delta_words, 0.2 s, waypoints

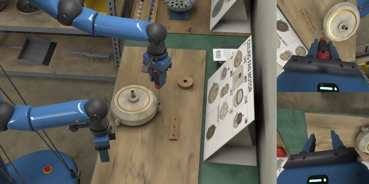R -191 1297 932, 0 100 0, -11 0 99, 52. L 3 1235 1208, 0 100 0, -78 0 62, 33. Base. Camera 1436, -4 73 68, 100 6 0

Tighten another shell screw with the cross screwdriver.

R right 0 L right 0 ccw 29 close 33 B500500500
